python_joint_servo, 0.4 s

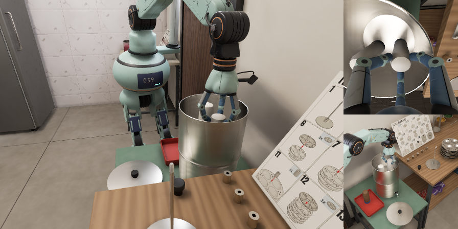R joints 0 58 53 0 62 47, 658 3 887, 0 0 -100, 69 -73 0, 43, tips 0 -29 146, 26 15 146, -26 15 146. Torso joints 291. Base. Camera 1091 -357 1179, -80 38 -46, 43 90 0
arm.servo_j([-0.005, 1.004, 0.933, -0.002, 1.081, 0.819])
arm.gripper.move(0.043)
arm.move_thumb(0.000, -0.029, 0.146)
arm.move_index(0.026, 0.015, 0.146)
arm.move_middle(-0.026, 0.015, 0.146)
torso.move(0.291)
base.move(0.000, 0.000, 0.000)

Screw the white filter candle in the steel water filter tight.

arm.servo_j([-0.003, 1.002, 0.937, 0.001, 1.073, 1.788])
arm.gripper.move(0.028)
arm.move_thumb(0.000, 0.000, 0.132)
arm.move_index(-0.009, -0.004, 0.123)
arm.move_middle(0.009, -0.007, 0.123)
